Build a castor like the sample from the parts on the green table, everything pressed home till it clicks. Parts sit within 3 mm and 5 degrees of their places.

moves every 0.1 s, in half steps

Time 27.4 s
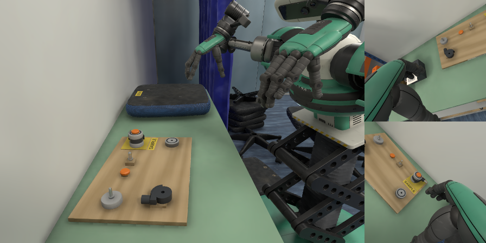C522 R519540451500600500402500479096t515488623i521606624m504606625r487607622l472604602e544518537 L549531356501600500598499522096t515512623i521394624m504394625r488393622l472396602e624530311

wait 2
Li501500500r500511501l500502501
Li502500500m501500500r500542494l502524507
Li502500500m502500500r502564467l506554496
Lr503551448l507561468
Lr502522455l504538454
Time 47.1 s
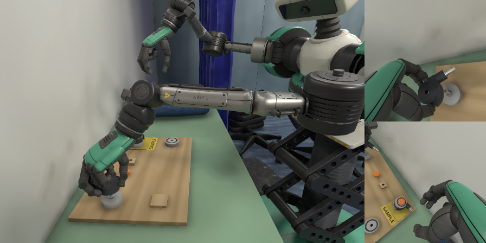C522 R477534447500600500408500462040t515519624i524574626m506574625r490540566l479539560e535521525 L457581355500600504589498546036t512480624i523429625m506430625r490457556l478458551e563531346

L489514534506500503500
L489514531504500504500
L493516521
L497514509503500503500
L501514501
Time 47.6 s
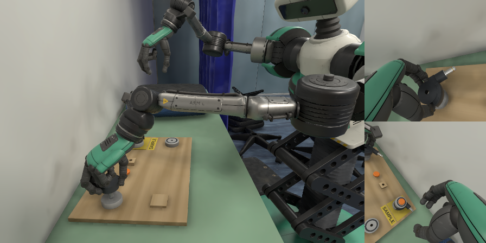C522 R476534447500600500408500462040t515519624i524574626m506574625r490540566l479539560e535521525 L455585361497600507589499546036t512480624i523429625m506430625r490457556l478458551e561533349

L500512500
L500508500
hold
hold
hold
L501508499
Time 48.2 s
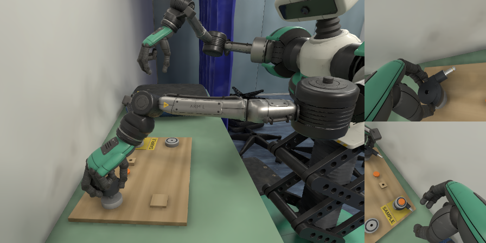C522 R477534447500600500408500462040t515519624i524574626m506574625r490540566l479539560e536521525 L455587361497600507589499546036t512480624i523429625m506430625r490457556l478458551e561534349

L501518499
L501524501
L501522501e496502501
L500512500
hold
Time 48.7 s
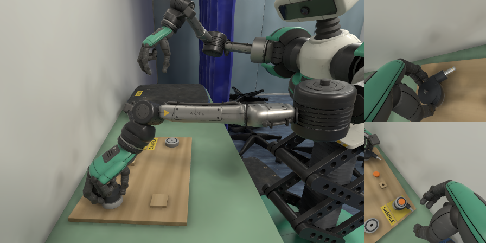C522 R476534447500600500408500462040t515519624i524574626m506574625r490540566l479539560e535521525 L455592360497600507589499546036t512480624i523429625m507430625r490457556l478458551e561535349

L500500500
hold
L501500501t502485497i499509498m500506498
L501498501t501495499i499503499m500502499
Lt500501500i500499500m500499500
L500496500t500501500m500499500
L500492500t500501500i500498500m500498500
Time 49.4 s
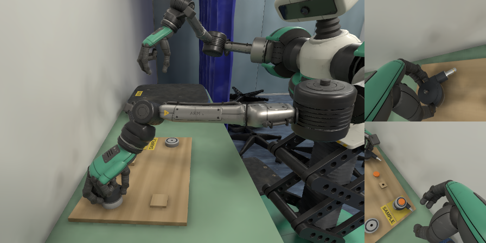C522 R476534447500600500408500462040t515519624i524574626m506574625r490540566l479539560e535521525 L455591361497600507589499546039t512482624i523427625m507428625r490457556l478458551e561535349

L503474503500502500500t500502500i500497500m500498500
L506458511499506499500t501505500i500493500m500494500r500501501l500501501
L519452541497520500500t502510500i500489500m500489500r500501502
L534458574499538501500t502514500i500486500m500484500r500500505l501502505
L547474601497552500500t502516500i500484500m500482500r500501504l501501504
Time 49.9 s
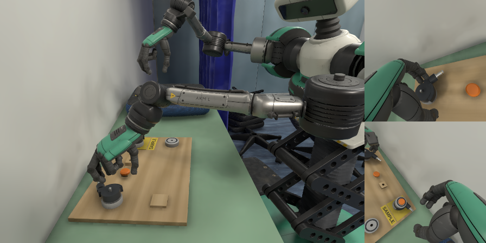C522 R477534447500600500408500462040t515519624i524574626m506574625r490540566l479539560e535521525 L459582371498600506596500529066t514494624i523413626m507414625r490458559l478460554e563532345

L551486611496558501500i500488500r500501507e514496477
L554494616496560501500l500500502e508498486
L554496616497560500500r500501505e506502494
L554496619497560500500r500500502l500500502e497504506
L554494619499560501500e492504511
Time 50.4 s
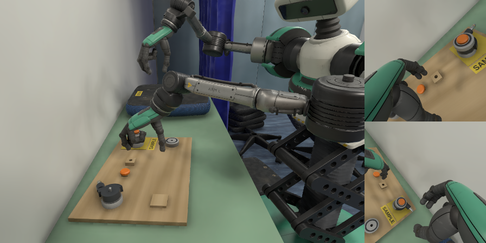C522 R477534447500600500408500462040t515519624i524574626m506574625r490540566l479539560e535521525 L473581401500600503597501477084t515503624i523404626m507404625r490460566l478460557e565532343

L556496618499560501500l500500502e488504519
L553496615497560500500
L550494612497558500500
L549496602497552500500l501500501
L537496580499540501500
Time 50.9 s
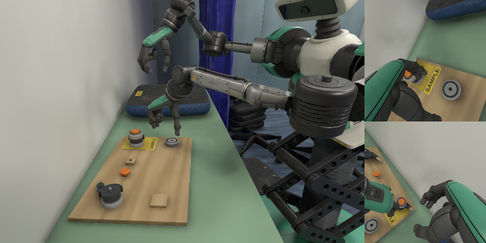C522 R477534447500600500408500462040t515519624i524574626m506574625r490540566l479539560e535521525 L485580429500600500574500433084t515503624i523404626m507404625r490460566l479461559e561534350

L526496556500528500500
L515498528500516500500
hold
hold
hold
hold
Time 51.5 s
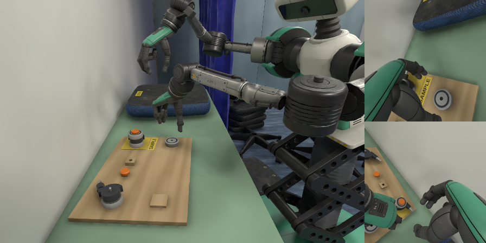C522 R477534447500600500408500462040t515519624i524574626m506574625r490540566l479539560e535521525 L488579434500600500567500426084t515503624i523404626m507404625r490459566l479461559e559535353

L500518500t500496500i500502499m500503500
L500538500t500494500i500504499m500506500
L501558499t500494500i500505500e503520500
L501560499t500494500i500507500m500506500e503520500
L501556499t500494500i500507500m500505500e501520501
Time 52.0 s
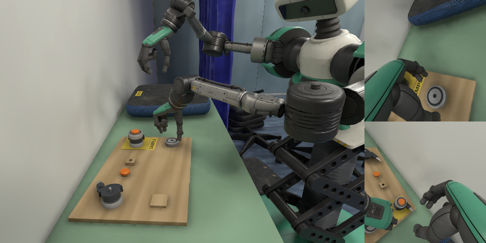C522 R476534447500600500408500462040t515519624i524574626m506574625r490540566l479539560e535521525 L488590434500600500567500426071t515496624i523410625m507410625r490459566l479461559e560538353

L501542501t500494500i500506500m500505500
L501524501t500495500i500506500m500505500
L500508500t500495500i500506500m500505500
Lt500495500i500505500m500505500
Lt500496500i500505500m500505500
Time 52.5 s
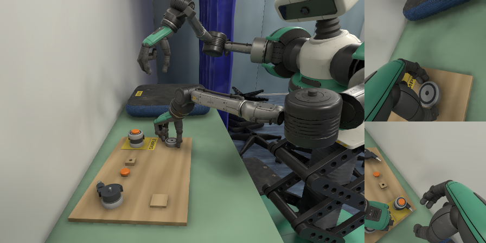C522 R477534447500600500408500462040t515519624i524574626m506574625r490540566l479539560e535521525 L488596434500600500567500426054t515488624i523420625m507418625r490459566l479461559e560541353

Lt500496500i500505500m500505500
Lt500496500i500505500m500505500
Lt500496500i500504500m500504500
Lt500501500i500499500m500504500
Lm500501500
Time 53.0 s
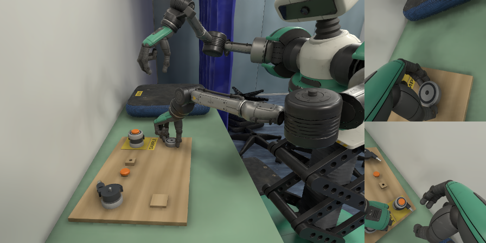C522 R477534447500600500408500462040t515519624i524574626m506574625r490540566l479539560e535521525 L488596434500600500567500426047t515486624i523423625m507425625r490459566l479461559e560541353

Lt501489499i500505499m500504499r500500499l500500499
L500496500t502477496i499511499m499508498r500500497l500500497
L500480497500498500500t502470493i499515498m499513496
L496462487500494500500m499514496r500500497
L482454458500480500500t502472493i499517496m500515495r500500497l501499498
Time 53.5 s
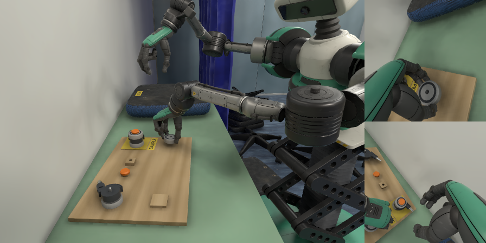C522 R476534447500600500408500462040t515519624i524574626m506574625r490540566l479539560e535521525 L487591432500600500570500428042t515482624i524425626m506426625r490460562l479460556e560539353

L469462428500466500500l501499498
L456472405500456500500t502472493r500500497l500499498
L453480393501452499500i498515497m500514496r500500497l500500498e516480466
L450484388501448499500
L451486389500448500500r500499497l500500498
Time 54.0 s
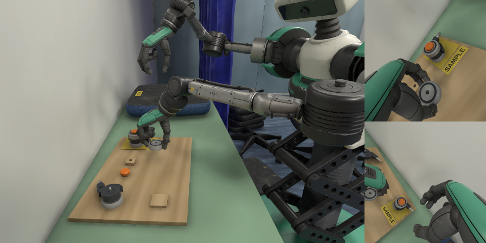C522 R476534447500600500408500462040t515519624i524574626m506574625r490540566l479539560e535521525 L476585407500600501593500462042t515483624i524425625m507426625r490460558l479460553e564535344

L451488389499448499500
L450486391499448499500
L449484389499448501500r499499499l500499499e500484497
L450486391499448501500e496482504
L451486389500448500500
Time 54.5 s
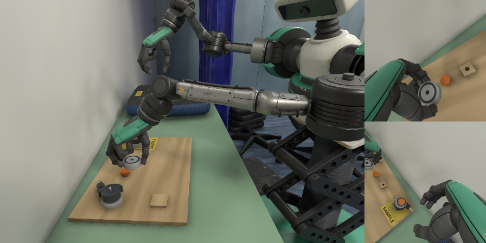C522 R476534447500600500408500462040t515519624i524574626m506574625r490540566l479539560e535521525 L463582378501600501600499508042t515483624i524425625m507426625r490458556l478458551e565532342

L451486392500450500500
L453488396497452500500
L457490409497456500500
L468492430500466500500
L478492451500476500500
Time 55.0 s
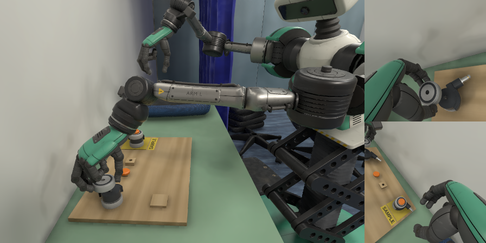C522 R476534447500600500408500462040t515519624i524574626m506574625r490540566l479539560e535521525 L453579355501600501590499544042t515483624i524425625m507426625r490458556l478458551e560530350

L488496475499488501500
hold
L500500500
hold
L501500501
L504504513
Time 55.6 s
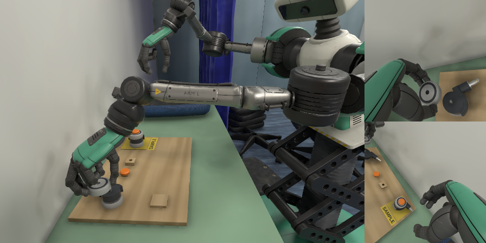C522 R476534447500600500408500462040t515519624i524574626m506574625r490540566l479539560e535521525 L452579352500600500589500546042t515483624i524425625m507426625r490458556l478458551e559530353

L510512524503500500500
L512516534504500501500
L513520535506500503500
L512520528e507504487
L507518515503500500500
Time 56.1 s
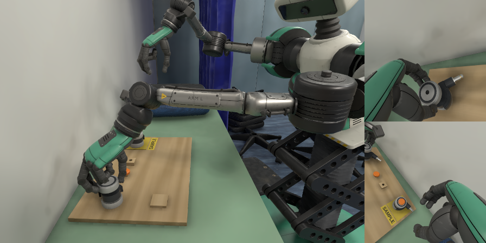C522 R476534447500600500408500462040t515519624i524574626m506574625r490540566l479539560e535521525 L455583360499600503589500547042t515483624i524425625m507426625r490458556l478458551e561532350

L502514507
L500514503
hold
hold
hold
